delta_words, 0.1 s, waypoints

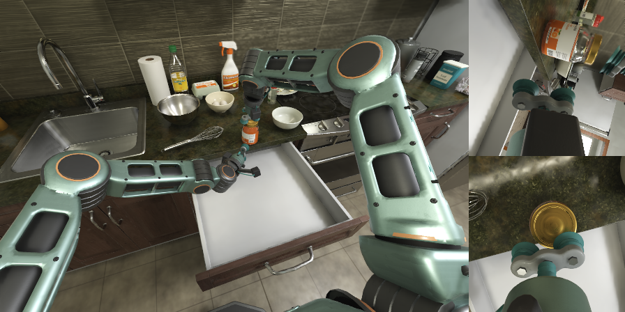R 61 433 630, -2 95 33, 96 -8 28, 40. L 35 510 520, 38 29 88, 21 -95 23, 40. Camera 704, 0 71 70, 100 0 0

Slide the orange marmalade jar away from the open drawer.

R right 5 near 29 tipaway 21 ccw 20 tipright 9 L left 9 down 8 near 81 tipnear 17 cw 7 tipleft 16
